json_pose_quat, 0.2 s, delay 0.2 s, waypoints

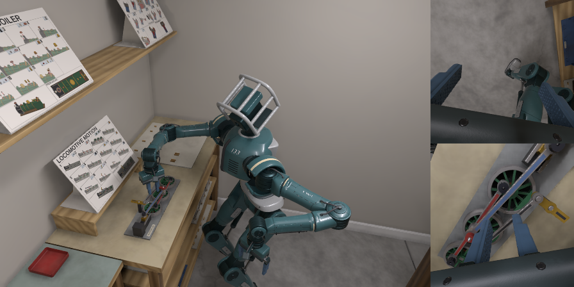R 492 -55 115, 1 0 -100, 97 25 0, 29. L 189 420 33, 0 0 -100, 42 -91 0, 110. Base. Camera 638 1092 1107, -32 -78 -54, -93 36 2
{"right": {"position": [0.492, -0.055, 0.115], "rotation": [0.004, 0.612, 0.791, 0.000], "gripper": 0.029}, "left": {"position": [0.189, 0.420, 0.033], "rotation": [0.001, 0.976, 0.216, 0.000], "gripper": 0.110}, "base": [0.000, 0.000, 0.000]}

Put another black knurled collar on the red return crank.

{"right": {"position": [0.420, -0.157, 0.114], "rotation": [-0.001, 0.523, 0.853, -0.004]}, "left": {"position": [0.190, 0.420, 0.034]}}
